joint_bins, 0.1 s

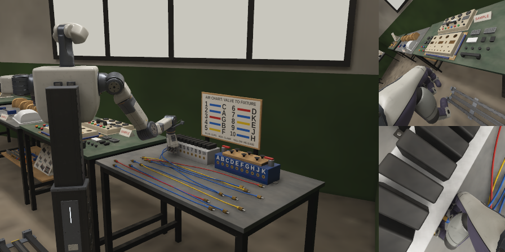R joints 15 28 22 68 19 -90 121, 488 -548 31, 55 28 -79, -67 -41 -62, 1, tips 18 35 106, 18 58 107, 7 45 63, -10 43 56, -22 41 51. L joints 89 68 -94 127 54 -69 66, 502 255 316, 0 0 -100, -100 0 0, 15, tips 17 -25 106, 17 -68 107, 6 -44 74, -10 -40 66, -21 -39 60. Torso joints 884. Base. Camera -1789 -329 728, 96 -15 -22, -15 -99 0

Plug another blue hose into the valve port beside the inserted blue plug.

129 128 135 122 137 132 123 0 128 128 128 128 128 128 128 128 128 128 128 128 128 128 128 128 127 128 127 128 128 128 43 128 128 128 128 128 128 128 128 128 128 128 128 128 128 128 128 128 128 128
